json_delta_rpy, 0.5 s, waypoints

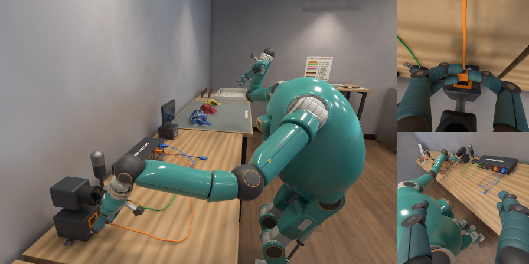R 231 -211 399, 40 77 -50, 71 -60 -37, 126, tips 0 -75 146, 12 74 147, -12 74 147. L 642 534 47, 49 -9 -87, 4 100 -8, 11, tips 0 17 131, 12 -7 131, -12 -14 132. Base. Camera 269 982 518, 19 -92 -34, -98 -20 0

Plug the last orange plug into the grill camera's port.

{"left": {"position": {"x": 15.0, "y": -0.9, "z": 0.0}, "rotation": {"roll": 0.0, "pitch": 0.0, "yaw": -0.1}, "grip": 0.00, "thumb": {"thumb_x": 0.0, "thumb_y": -25.9, "thumb_z": -21.1}, "index": {"index_x": 0.0, "index_y": 20.9, "index_z": -14.9}, "middle": {"middle_x": 0.0, "middle_y": 23.1, "middle_z": -15.0}}}
